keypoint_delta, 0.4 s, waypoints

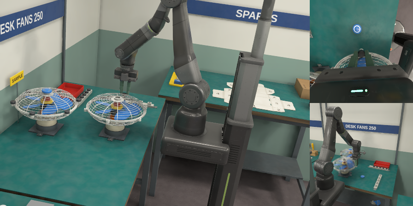R -71 706 1772, 0 100 0, 99 0 -16, 21. Base. Camera 865, 4 39 92, 99 -12 0

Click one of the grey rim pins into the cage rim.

R502514500521500497479500503 B500500500
